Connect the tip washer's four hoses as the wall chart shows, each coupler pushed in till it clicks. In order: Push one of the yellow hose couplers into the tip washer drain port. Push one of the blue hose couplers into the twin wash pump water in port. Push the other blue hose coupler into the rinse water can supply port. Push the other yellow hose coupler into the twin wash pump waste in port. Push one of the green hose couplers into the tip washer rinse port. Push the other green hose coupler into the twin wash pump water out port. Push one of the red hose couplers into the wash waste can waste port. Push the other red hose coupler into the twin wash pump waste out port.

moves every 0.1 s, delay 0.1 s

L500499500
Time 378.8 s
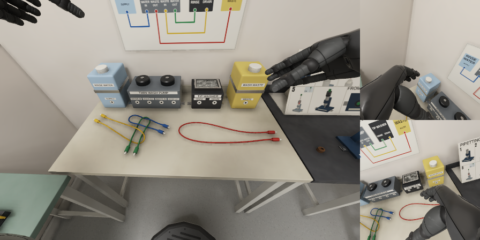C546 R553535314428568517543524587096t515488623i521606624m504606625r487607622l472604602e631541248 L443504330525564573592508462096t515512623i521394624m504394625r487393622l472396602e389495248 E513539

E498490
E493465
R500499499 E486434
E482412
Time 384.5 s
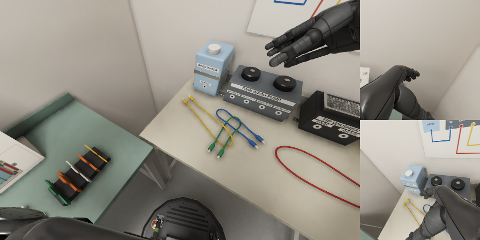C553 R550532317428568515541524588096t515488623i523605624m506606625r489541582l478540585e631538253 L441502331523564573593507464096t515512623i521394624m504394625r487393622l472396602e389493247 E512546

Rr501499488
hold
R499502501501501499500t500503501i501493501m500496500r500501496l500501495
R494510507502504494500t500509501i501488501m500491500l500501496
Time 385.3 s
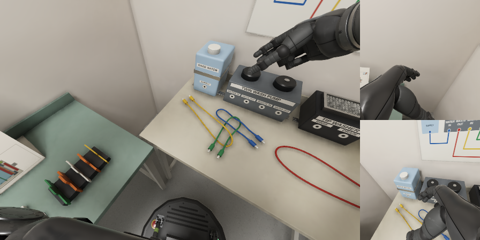C553 R545544325445578529556509582071t515502624i524587626m506590625r490540566l479539559e625537263 L441502331523564573593508464096t515512623i521394624m504394625r487393622l472396602e389493247 E512546

R474547533505516482500t500514500i500489500m501488500
R473549535502515484500t500512500i500488500m501488500
R474550535500515486500t500511500i500489500m500488500
R475550535497514488500t500510500i500494500m500490500e448501538
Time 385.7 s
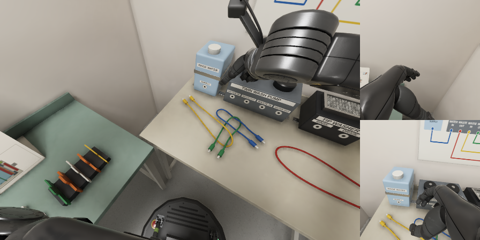C553 R536563338470586541571492570041t515518624i524572626m507575625r490540566l479539559e608538281 L441502331523564573593507464096t515512623i521394624m504394625r487393622l472396602e389493247 E512546

R475550536494513489500i500496500m500495500e444499534
R476549537491513491500t500503500m500497500e443504530
R476549537487512493500i500498500
R477550538483512495500t501511497i499493498m500493498r500500498l500500499
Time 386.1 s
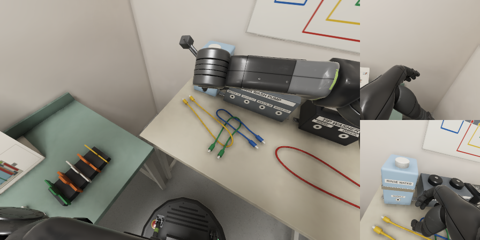C553 R527583352488593534581489558030t515524624i524568626m506569625r490540566l479539559e586540293 L441502331523564573593507464096t515512623i521394624m504394625r487393622l472396602e389493247 E512546

R478547537481511497500t500501500i500501500m500499500r500500499l501500500
R481543532481509498500i500502500m500501500
R485535525484507499500r500500501l500500501e445523506
R490525517490504500500
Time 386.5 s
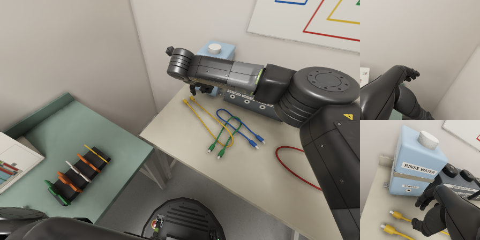C553 R520600364496599512587497549028t515525624i524568625m506568625r490540566l479539559e563548297 L441502330523564573593507464096t515512623i521394624m504394625r487393622l472396602e389493246 E512546

R494517511
R498508505
hold
hold
